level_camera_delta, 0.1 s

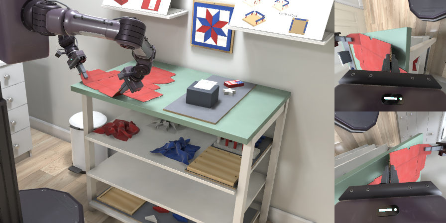R -180 688 1690, -49 74 45, -53 -67 52, 2. L -388 698 1878, 49 74 -46, -55 67 50, 2. Base. Camera 730, 2 42 91, 100 -4 0

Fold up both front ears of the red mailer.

R503500499501499500498 L499499502499501499498 B500500500
